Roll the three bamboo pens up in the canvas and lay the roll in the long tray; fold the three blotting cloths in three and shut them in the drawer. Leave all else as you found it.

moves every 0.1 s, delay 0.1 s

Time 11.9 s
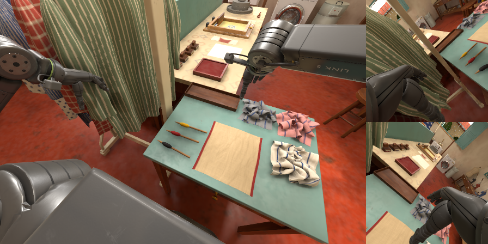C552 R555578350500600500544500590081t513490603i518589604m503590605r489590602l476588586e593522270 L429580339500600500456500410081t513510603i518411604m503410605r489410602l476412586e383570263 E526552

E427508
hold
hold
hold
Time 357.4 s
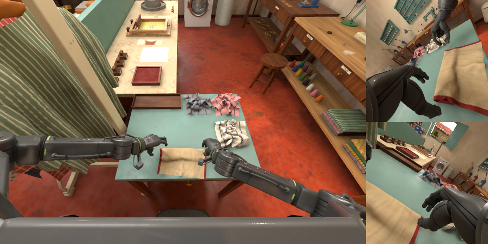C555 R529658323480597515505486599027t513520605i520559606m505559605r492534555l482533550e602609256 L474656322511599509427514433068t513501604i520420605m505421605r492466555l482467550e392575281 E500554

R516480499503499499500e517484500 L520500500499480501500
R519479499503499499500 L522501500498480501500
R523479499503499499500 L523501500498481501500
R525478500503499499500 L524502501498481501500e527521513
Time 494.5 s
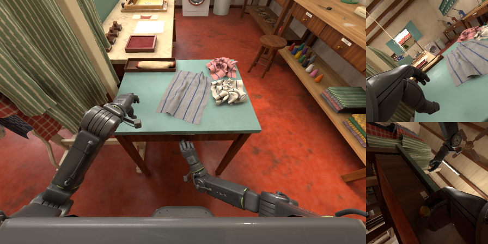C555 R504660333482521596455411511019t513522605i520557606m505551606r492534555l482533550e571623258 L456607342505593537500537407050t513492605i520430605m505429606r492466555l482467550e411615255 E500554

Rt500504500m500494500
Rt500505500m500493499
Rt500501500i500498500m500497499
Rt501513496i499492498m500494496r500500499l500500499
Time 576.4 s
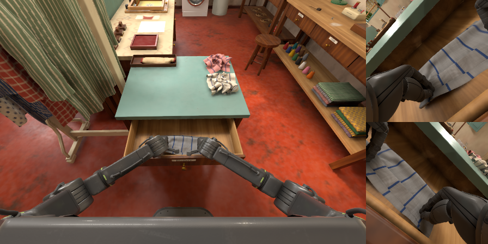C555 R524673329499599489499511599000t513535604i520540605m505538605r491536547l482535542e584617264 L479673330499599488501488401000t513464604i520460605m505459605r491464547l482465543e421617264 E500554

R490500509504499502500 L489500508504500502500
R490500509505499502500 L489499508504500502500
R490500509504499502500 L490499508505500502500
R490500508504499502500 L490499507505500502500
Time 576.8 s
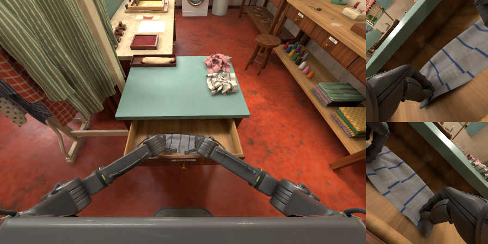C555 R520673332497600494497506600000t513535604i520540605m505538605r491536547l482535542e581618265 L475673334497600494501494400000t513464604i520460605m505459605r491464547l482465543e420616264 E500554

R490500508504499502500 L490500507505500503500
R490500508505499502500 L490500507504500503500
R490500508505499502500 L490500508504500503500
R490500508505499502500 L490499508504500502500
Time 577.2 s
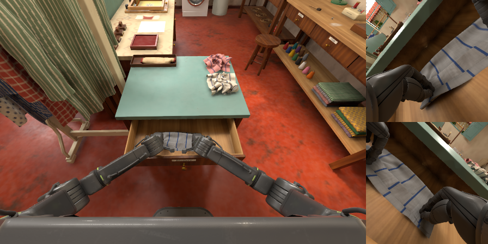C555 R517673336495600499496501600000t513535604i520540605m505538605r491536547l482535542e579618266 L472673337494600499501499400000t513464604i520460605m505459605r491464547l482465543e419616264 E500554

R490500508504499502500 L490499508504500502500
R490500509504499503500 L490499508505500502500
R490500509504499502500 L490500508505500502500
R490500509504499502500 L490500507505500502500
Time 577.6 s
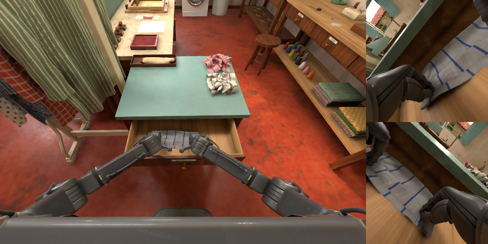C555 R514673338493600503495497600000t513535604i520540605m505538605r491536547l482535542e576619266 L469673340491600503501503400000t513464604i520460605m505459605r491464547l482465543e418615264 E500554

R490500508504499502500 L491499507504500502500
R491500507504499502500 L492499506504500502500
R494500505503499502500 L493499506503500502500
R496500503
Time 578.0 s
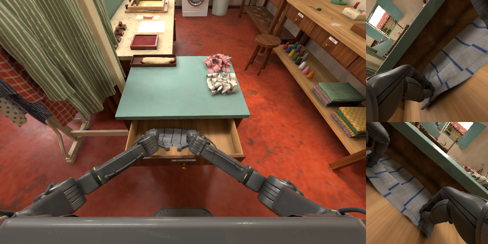C555 R510673342490599508494491599000t513535604i520540605m505537605r491536547l482535542e573619267 L465673343489599509501509400000t513464604i520460605m505459605r491464547l482465543e417615264 E500554

hold
R500500500501500500500
hold
hold
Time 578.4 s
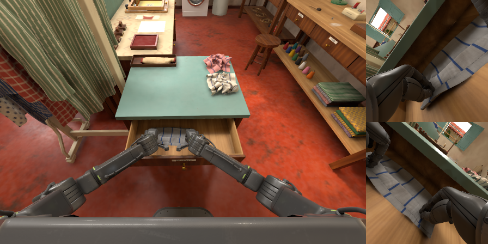C555 R509673343489599509493490599000t513535604i520540605m505537605r491536547l482535542e573619268 L464673344488599510501510401000t513464604i520460605m505459605r491464547l482465543e417615264 E500554

R500501500
R498501501 L498500501501500500500
R497500503501499501500 L497500502502500501500
R495500504502499501500 L495500503
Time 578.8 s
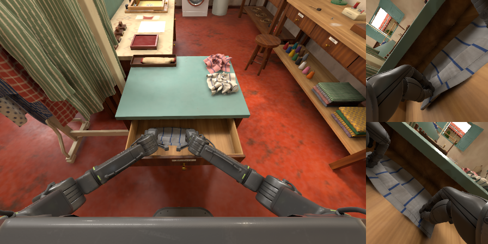C555 R508673343489599510493489599000t513535604i520540605m505537604r491536547l482535542e572619268 L463673344488599511501511401000t513464604i520460605m505459605r491464547l482465543e417615264 E500554

R495500504503499501500 L495499504502499501500
R495501504503499501500 L495499504502499501500
R495501504 L495499504503499501500
R495500504502499502500 L495500503503500501500
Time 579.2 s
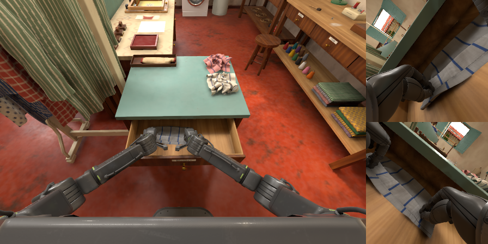C555 R507673345488598513492486599000t513535604i520540605m505537604r491536547l482535542e571619268 L462673346486598513501513401000t513464604i520460605m505459605r491464547l482465543e416615264 E500554

R495500504502500502500 L495500503503500502500
R495501504503500502500 L495500503
R495501504 L495499503502500501500
R495501504502499501500 L495499504502500501500
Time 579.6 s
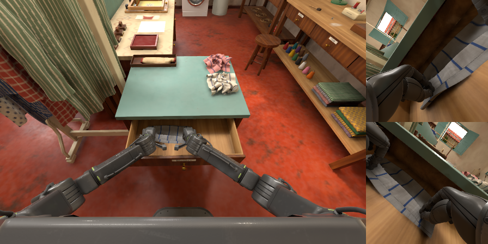C555 R505673347486598515492484598000t513535604i520540605m505537604r491536547l482535542e570620268 L460673347484597516501516401000t513464604i520460605m505459605r491464547l482465543e416615264 E500554

R495501504502499501500 L495500504503500501500
R495501504503499501500e498501504 L496500504503500501500
R495501504 L496500503503499501500
R496501504502499501500 L495500503502499501500
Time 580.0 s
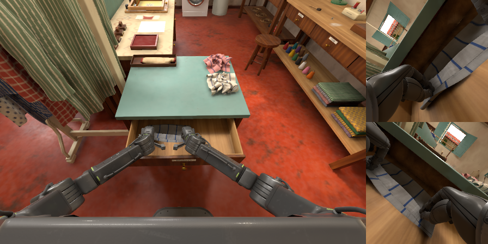C555 R503673348485597518491481598000t513535604i520540605m505537604r491536547l482535542e568619269 L458673349483597519501519402000t513464604i520460605m505459605r491464547l482465543e416614264 E500554

R495501504502499501500 L495499503502499501500
R495501504503499501500 L495499504502500502500
R495501504 L495499504503500502500
R495501504502499502500 L495500504e498498503
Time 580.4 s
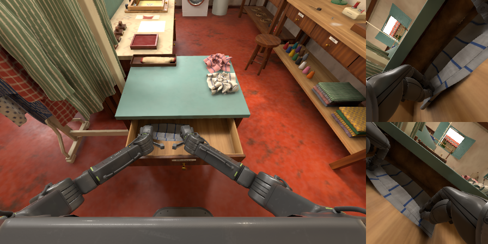C555 R501672350484597520491478597000t513535604i520540605m505537604r491536547l482535542e567619270 L456673350482596521502522402000t513464604i520460605m505459605r491464547l482465543e416614264 E500554

R495501504502499502500 L496500503502500501500
R495501504502499502500 L496500504502500501500
R495501504503500501500 L495500503503500501500
R495501504 L495500504503499501500
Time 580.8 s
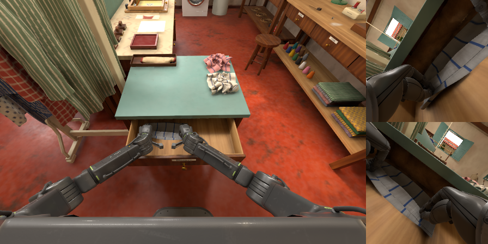C555 R499672352482596522490476597000t513535604i520540605m505536604r491536547l482535542e566619271 L455673352480595524501524403000t513464604i520460605m505459605r491464547l482465543e415614264 E500554

R495501504503499501500 L495500503503499501500
R495501504 L495500504
R496501505502499501500 L495500503502500501500
R495501505502500502500 L495499504502500502500
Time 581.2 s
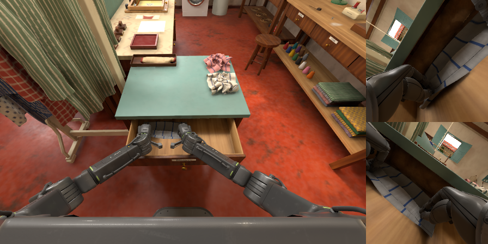C555 R498672353481595525489473596000t513535604i520540605m505537604r491536547l482535542e564619271 L453673353479594526502527404000t513464604i520460605m505459605r491464547l482465543e415614264 E500554

R495501505503500502500 L495499504503500502500
R495501504 L495499504
R495501504503499501500 L495500503502500501500
R496502504 L495500503502499501500
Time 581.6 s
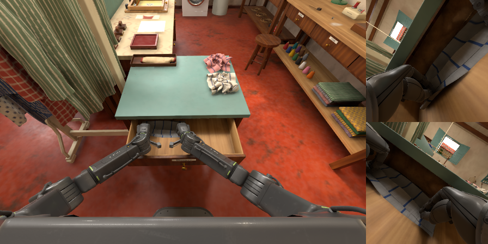C555 R496672355479594527490470595000t513535604i520540605m505537604r491536547l482535542e562619272 L451673355478593529501530405000t512464604i520460605m505459605r491464547l482465543e415614264 E500554

R495502504502499501500 L495500503503499501500
R495502504502499501500 L496500504503500501500
R495502504502499501500 L495500504503500501500
R496501504503499501500 L495500504502500501500
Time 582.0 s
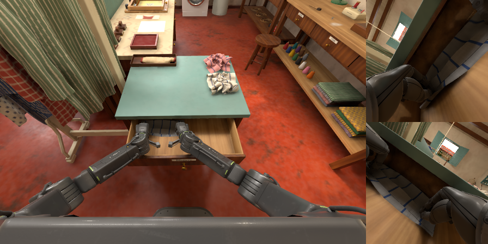C555 R494672357478593529489468594000t513535604i520540605m505536604r491536547l482535542e560619272 L449673356476592531501532405000t513464604i520460605m505459605r491464547l482465543e415614264 E500554

R497502503
R498502501501500501500
L500499500
hold
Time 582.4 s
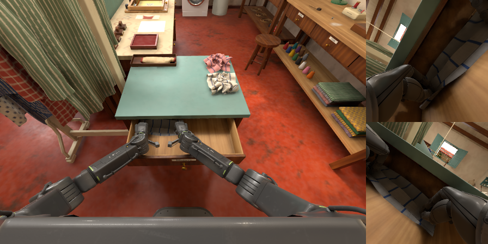C555 R493672358477592531489466593000t513535604i520540605m505537604r491536547l482535542e558619272 L448673357476591533501534406000t512464604i520460605m505459605r491464547l482465543e415614265 E500554

hold
R501500499499500500500 L500498500
R501497499 L500495499499500500500
R502493498498500500500 L501491498498499501500
R503488497497501500500 L502487497497499500500
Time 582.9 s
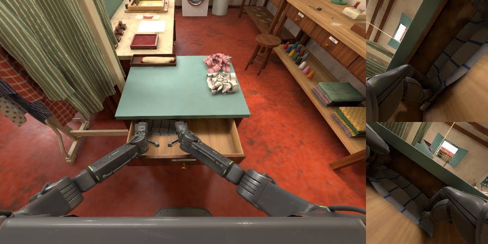C555 R493672358477593530489467594000t513535604i520540605m505537605r491536547l482535542e558619272 L448672357476592532501533406000t512464604i520460605m505459605r491464547l482465543e415614264 E500554

R505483494496501499500i498495498 L502483494497500499500
R509480491496502497500 L503479492496501497500
R516476487496502496500 L504475487496502496500
R524473483495502496500e529496498 L505472483495501496500i498503499e482488498
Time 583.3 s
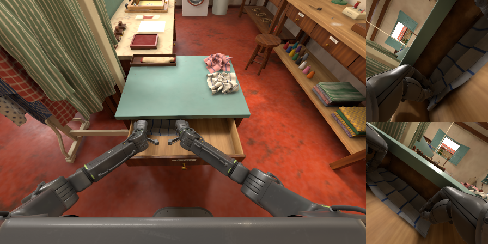C555 R495666356479594527490471595000t513535604i520540605m505538605r491536547l482535542e562619273 L449666355477593528502530404000t512464604i520460605m505459605r491464547l482465543e413612264 E500554

R532469478495503496500t500505499i499499500m500502499r500500501l500500501e537495495 L507468478495501495500
R537467475495503496500t500503499i499500500r500499503l500499503 L509466476495501495500
R537469476496502496500t500502499m500502499r500499504l501499504 L509468476495501496500t501497499i499502499m500501499
R532473479497502496500t500503499i500499500r500499505l501499504 L507473479496501497500r500500502l500501501
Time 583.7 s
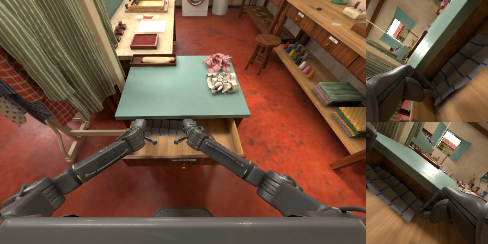C555 R504657349484596522491476597000t513535605i520541605m505540605r492536548l482535543e574617271 L451657349482595524502525403000t512463604i520459605m505459605r491464547l482465543e406608262 E500554

R521483486t500504498i500498499m500499499 L504483486r500501503l500501502
Rt500505499r500500501 Li500502499l501501502
R503498498499500500500r500500499 L501498498l501500502
Rl500500499 Lt501497499r500500501
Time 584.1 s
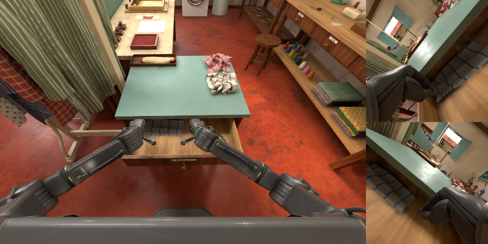C555 R512650344488597520492479597000t513535604i520542605m505541604r492535552l482534547e582616268 L452650344485597521502521402000t513464604i520458605m505458605r491465549l482466545e402606261 E500554

hold
L500499499
hold
hold
Rt500503498m500499500
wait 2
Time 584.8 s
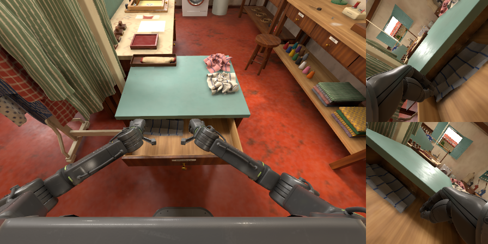C555 R513650344487597520492479598000t513536605i520542605m505541605r492535551l482534546e582616268 L453650343485597521502521402000t513464604i520458605m505458605r491465550l482466546e403606261 E500554

R506491500501501499500t500503499i499498499 L501491500501501498500
R511482501502503497500t500497500i500503500m500505500r500500501l500500501 L502482501501501496500
R519470503503504495500t499490501i501510501m500511501r500500502l500499502 L503470503502502494500
R523464505503505494500t500497500i500504500m500505500l500499503 L504465504503502492500
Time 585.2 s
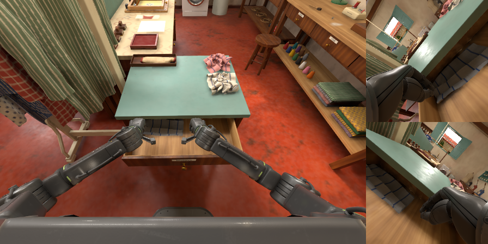C555 R514648344489597520493479597000t513535604i520543605m505542605r492535551l482534546e583615268 L453648344487597522501522402000t513464604i520458605m505458605r491465550l482466546e402606261 E500554

R527465508504506493500t500494500i500507500m500507500r500500502e513488510 L505465504503503491500
R529470511503506494500t500491500i499509500m500509500r500500502 L505471504503503492500
R530478513502504495500t500486500i500515500m500514500l501500501 L505478505502502494500
R530484515t500488500 L505484506
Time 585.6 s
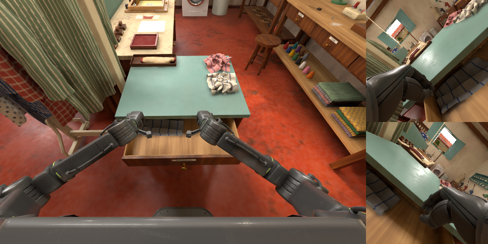C555 R523637347498597525497475597012t513527604i520551605m505552605r492534554l482533549e587612271 L455637345497597525501525403000t513464604i520458605m505458605r491465550l482466546e399602262 E500554

R530487519499501499500r500499501 L505487506
R530489522 L505489506
R531490526m500501500 L505490506
R532491528499500500500 L505491506
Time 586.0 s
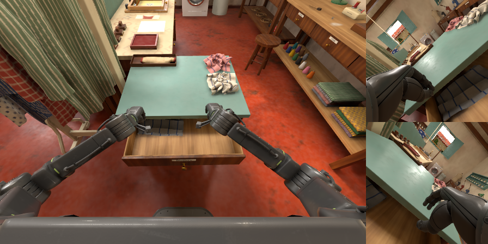C555 R533632354500597525499475597034t513516604i520563605m505563605r492534555l482533550e592608273 L456632348500597526501526403000t513464604i520458605m505458605r491465550l482466546e399602264 E500554

R532491532 L505492506
R532491535499500500500 L504493506e504498510
R531493538499500500500 L504493507e504498510
R531494540499500500500 L504495507e504498510
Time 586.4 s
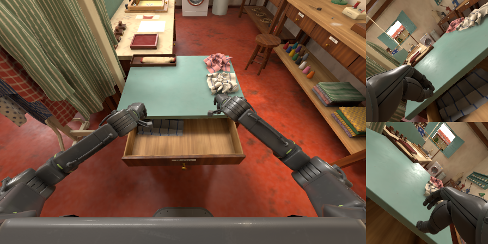C555 R544629365500597523499477597035t513515604i520563605m505563605r492534555l483533550e596603276 L458629350500597526501526403000t513464604i520458605m505458605r491465550l482466546e401602267 E500554

R531495543499500500500 L504495508
R531496544 L504497507
R527497541 L503497506
R522498533500500500500 L502498505
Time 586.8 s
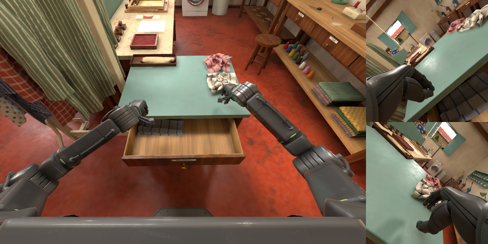C555 R555628379500598521499479598035t513515604i520563605m505563605r492534555l482533550e595597283 L459628353500597526501526403000t513464604i520458605m505458605r491465550l482466546e402601270 E500554

R513498520
hold
hold
R500499499
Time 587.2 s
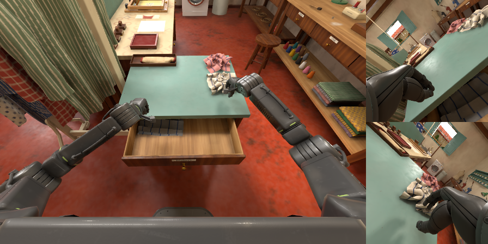C555 R560627388499598521499479598035t513515604i520563605m505563605r492534555l482533550e593594288 L460627354500597526501526403000t513464604i520458605m505458605r491465550l482466546e403601271 E500554

hold
R499500500t500502500i500497500m500497500
R492501506499500500500i500498500m500499500
R483503512t500507499i499496499m500497499r500500499l500500499
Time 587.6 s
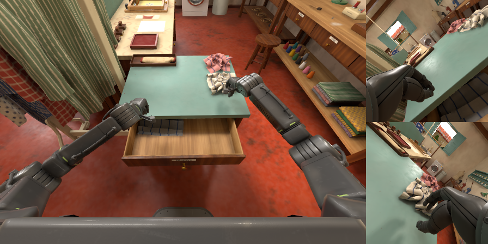C555 R560627389500598521499479598033t513516604i520562605m505562605r492534555l482533550e593594288 L460627354500597526501526403000t513464604i520458605m505458605r491465550l482466546e403601271 E500554

R477504518498500500500t500503500i500497500m500497500r500501500l499500500
R475504520498500499500t500503500m500498500l500501500
R475503520t500499501r500500501l500500501
R477503518499501500500t500501500i500499500m500499500
